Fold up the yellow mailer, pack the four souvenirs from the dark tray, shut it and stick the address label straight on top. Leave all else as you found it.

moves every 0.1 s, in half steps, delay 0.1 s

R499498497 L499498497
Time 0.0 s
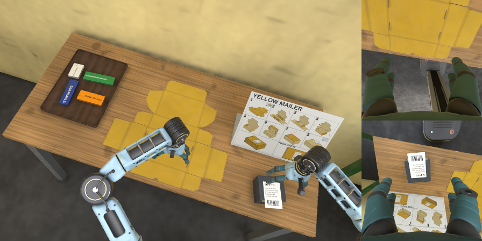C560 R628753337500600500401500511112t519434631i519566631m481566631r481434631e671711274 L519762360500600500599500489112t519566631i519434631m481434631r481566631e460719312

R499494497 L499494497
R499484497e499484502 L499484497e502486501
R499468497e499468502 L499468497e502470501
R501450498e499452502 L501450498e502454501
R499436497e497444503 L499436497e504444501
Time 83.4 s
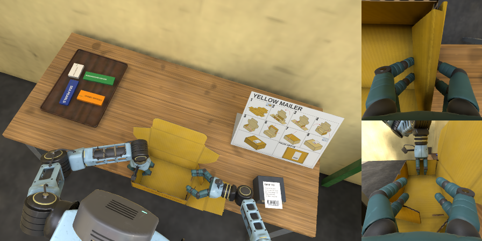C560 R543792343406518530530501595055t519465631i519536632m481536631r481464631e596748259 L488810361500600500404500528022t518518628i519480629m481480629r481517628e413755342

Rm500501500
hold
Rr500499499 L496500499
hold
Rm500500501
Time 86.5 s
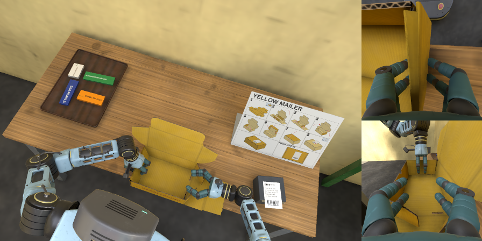C560 R543793343406518530530501595055t519465631i519536632m481536631r481464630e596748259 L486810361521598494406521527019t518516627i519481629m481480629r481516627e402755338

L499496497t500491497i500527486m500527485r500480492
L499496497503500497500i500526486m500526486r500480492
L498496499516500498500t500492497i500525487r500481492
Rm500501500 L498496499529498498500t500492498i500524488m500525487r500481493
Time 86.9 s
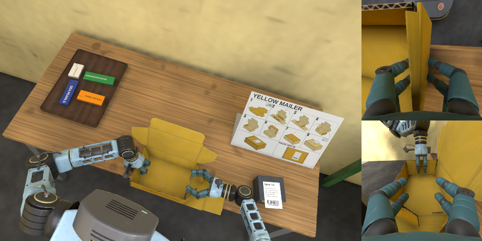C560 R543793343406518530530501595055t519465631i519536632m481536631r481464631e596748259 L486810361521598495406521527020t518517628i519481629m481480629r481517628e402755338

L498494499539496500500m500524488
L497494501545496500500i500523489m500523488
L499494502547496501500i500521490m500521489r500480491
Rm500500499 L499494502547496501500i500520491m500519491
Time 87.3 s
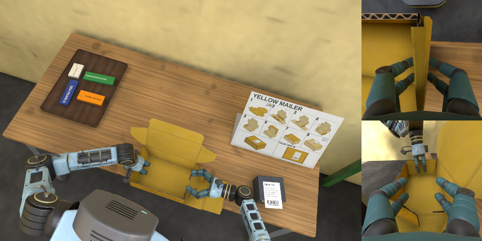C560 R543792343406518530530501595055t519465631i519536632m481536631r481464631e596748259 L485810362520597513405515529020t518518628i519482628m481483628r481518629e400756337

L500494500547496501500t500492498i500518492m500517492r500481492
L500494500548496499500i500517493m500515493
L497496501548496499500t500492498i500515493m500513494r500483492
Rr500501499 L497496501545496500500t500493498i500514494m500512495r500483493
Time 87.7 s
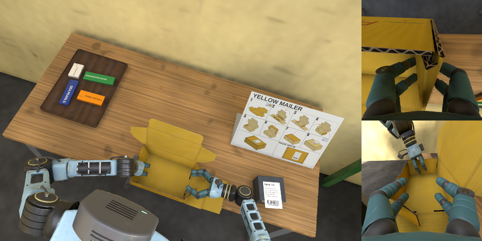C560 R543792343406518530530501595055t519465631i519536632m481536631r481464631e596748259 L485809363518591537405506529019t518519629i519484627m481485627r481518629e400757335

L498498499532496501500i500513495m500510495r500484493
Lt500494498i500512495m500508496r500486494
Lt500495498i500510496m500507497r500487494
Rm500500501 Lt500495499i500509497m500506498
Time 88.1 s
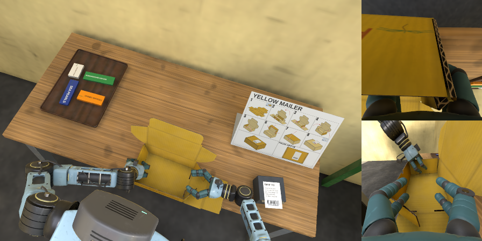C560 R543792343406518530530501595055t519465631i519536632m481536631r481465631e596748259 L485808363516583554404501528018t518519629i519484627m481487626r481517629e400759332

Lm500505498r500487495
Rr500499500 L498498499r500487494
Lt500497499i500506499m500502499r500491496
L498500499t500499500i500503500m500499500r500493497
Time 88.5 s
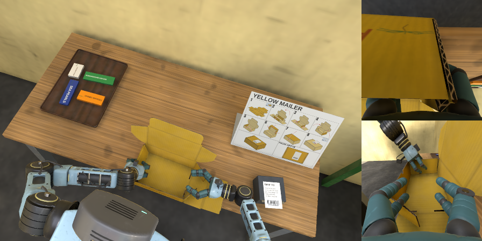C560 R543793343406518530530501595055t519465631i519536632m481536631r481465631e596748259 L485808363516582555404500528019t518519629i519484627m481486627r481517629e400759332

Rr500499501 Lt500501500i500501500m500498501r500496498
L498502499t500501500i500501500m500497501r500497499
Lt500501500i500501500m500497501r500498499
L499502497t500493499i500509498m500505499r500490497
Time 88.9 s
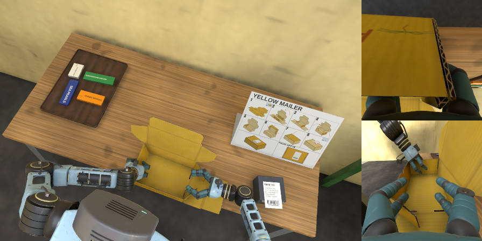C560 R543793343406518530530501595055t519465631i519536632m481536631r481464631e596748259 L485808363516582555404500528022t518520629i519482628m481484627r481518629e400759332

Lt500492499i500509499
L499502497i500508499m500505500
L501504498
L501506498
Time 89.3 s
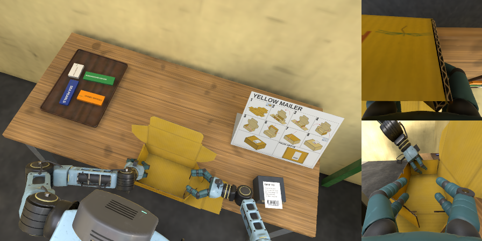C560 R543792343406518530530501595055t519465631i519536632m481536631r481464631e596748259 L485809363516582555404500528018t518517629i519483629m481486628r481516629e400759332

L501508498t500496499r500492498
L501510498
L501514498
L501518498
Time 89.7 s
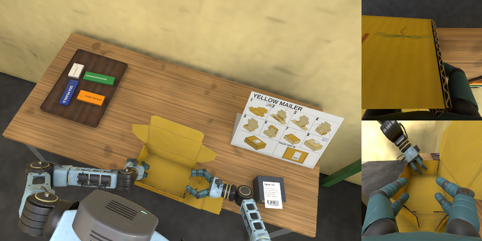C560 R543792343406518530530501595055t519465631i519536632m481536631r481465631e596748259 L485809364516582555404500528017t518517629i519484629m481486628r481516629e400760332

Rr500498500 L501520498
L501522498
L501522498
hold
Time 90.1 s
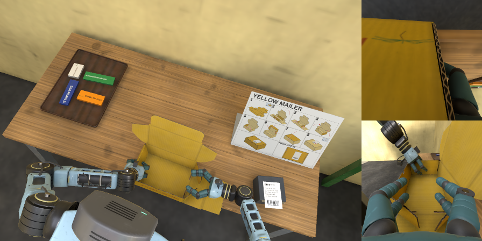C560 R543792343406518530530501595055t519465631i519536632m481536631r481464631e596748259 L485810363516582555404500528017t518517630i519484629m481486628r481516629e400760332

L498518499
Rr500498499 Lm500502499r500492497
Rm500500499
hold
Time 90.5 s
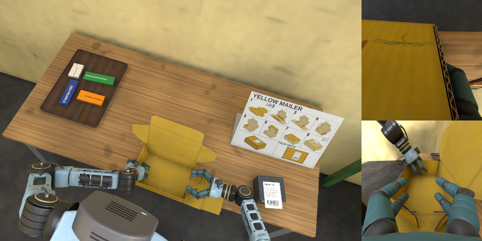C560 R543792343406518530530501595055t519465631i519536632m481536632r481464631e596748259 L485811363515583554404499527018t518518630i519484629m481486628r481517630e401760332

Rm500501499r500499500 Li500504499
hold
Lt500491497i500510497m500507498r500487495
Lt500482492i500523488m500521489r500473486
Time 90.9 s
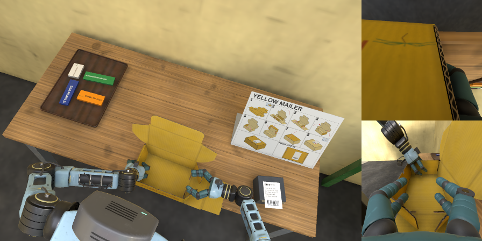C560 R543792343406518530530501595055t519465631i519536632m481536631r481463630e596748259 L485811363515583554404499527018t518518630i519484628m481486628r481517630e401760332

Rr500500501 Lt500474486i500534479m500531480r500463476
Rm500501501 Li500532479m500530480
Li500528481
Rr500502500 L501512498t501477488i500520486m500523484
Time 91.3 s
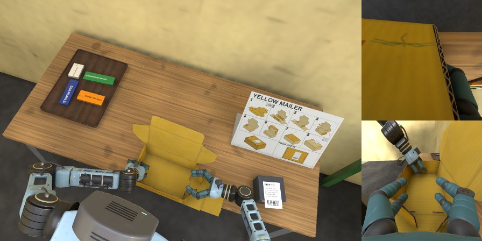C560 R543792343406518530530501595055t519465631i519536632m481536631r481462631e596748259 L485812363512583555403497526003t518515628i519496625m481493626r481513628e402761332

hold
Rr500503500
Li500521485
Rr500503500 Lt500482492i500515491m500517490r500473485
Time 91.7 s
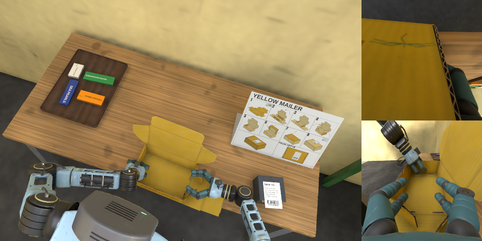C560 R543792343406518530531501595055t519465631i519536632m481536631r481463631e596748259 L485812364512583555403497525003t518514628i519496625m481493626r481512628e402761332

L501512498504506491500t500486494i500510494m500512493r500478488
Rm500501500 Lt500489496i500506497m500508496r500482492
Rr500503500 Lt501491497i500503498m500505497r500485493
L499514497505506491500t501492497i500502499m500503498r500487494
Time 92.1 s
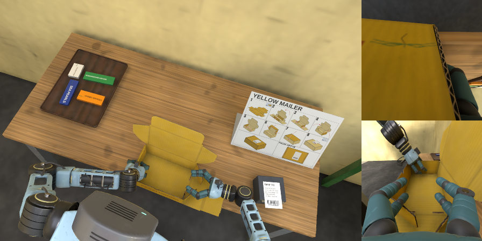C560 R543792343406518530531501595055t519465631i519536632m481536631r481463631e596748259 L485812363512582555403497525004t518515628i519495625m481493626r481513628e402761332

Lt501493498i500501500m500502499r500488495
L498514499505506491500t500494498i500499500m500501499r500490496
Rr500502499 L498514499506506490500
L498516499t500494498i500499500m500501500r500491496
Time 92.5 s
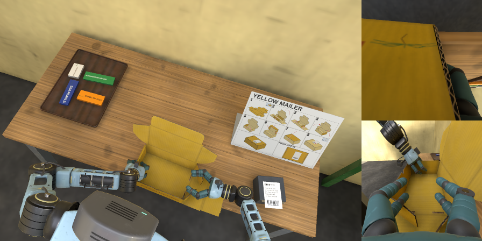C560 R543792343406518530531501595055t519465631i519536632m481536631r481464631e596748259 L485812363512582556403497526006t518516629i519493626m481492626r481514629e402761332

Rm500502499 Lm500501500
L498518499t500494499i500499501m500501500e486494497
L498520499m500500499r500491497
Rm500501500
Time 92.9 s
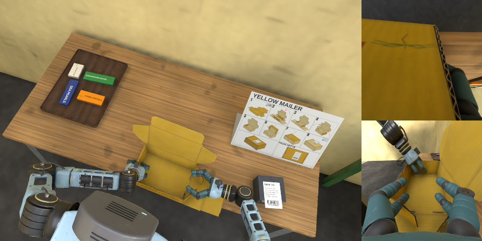C560 R543792343406518530531501595055t519465631i519536632m481536631r481465631e596748259 L485812363513582556403498526008t518516629i519492626m481491627r481514629e402761332

Lt501494498
hold
Rr500500501
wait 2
L496520500t500491497i500503499m500504499r500487495
Rm500500501 Lt500483492i500514492m500515492r500476487
Lt500479490i500520488m500521488r500469482
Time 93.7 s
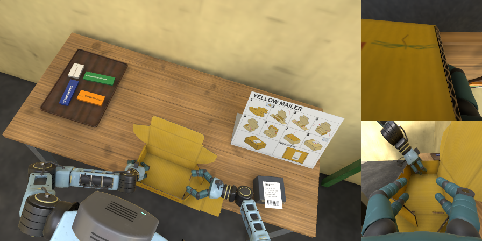C560 R543792343406518530531501595055t519465631i519536632m481536631r481464632e596748259 L485812363513582556403498526008t519517629i519493626m481491626r481514629e402760332

Lt500477489i500521487m500523487r500468481
Rr500501499 Lt500477489i500520488r500468481
Lr500469481
L498518499505506493500m500523486
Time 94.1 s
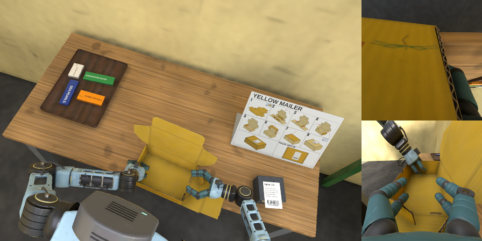C560 R543792343406518530530501595055t519465631i519536632m481536632r481464631e596748259 L485812363513582556403498526003t518514629i519496625m481493626r481512628e402760332

L498518499506506496500
hold
L498518499506504496500
Rm500500499 L498518499507504498500
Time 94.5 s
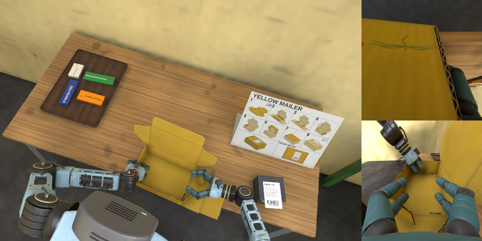C560 R543792343406518530530501595055t519465631i519536632m481536632r481464631e596748259 L485812363513581557404497527003t518514629i519496625m481493626r481512628e402760332

hold
L498518499508502501500
L498518499507502503500
L498518499507502505500
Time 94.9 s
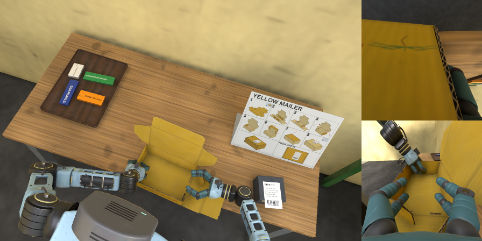C560 R543792343406518530530501595055t519465631i519536632m481536631r481464631e596748259 L485812363512581557404495527003t518514629i519495625m481493626r481512629e402760332

L498516499509502505500
L498516499508500507500
L498516499508500507500
Rr500501501 L498516499508500507500
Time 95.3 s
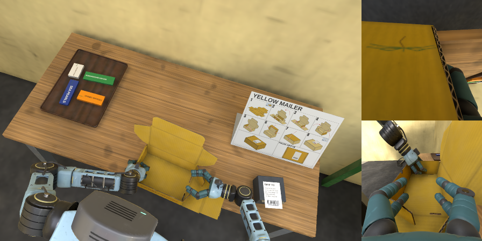C560 R543792343406518530530501595055t519465631i519536632m481536631r481464631e596748259 L485812363510581558404492528003t518513628i519494625m481493626r481512629e403761333

hold
Rm500501501
hold
hold
L500516500500498504500t500481491i500520489m500521488r500470482
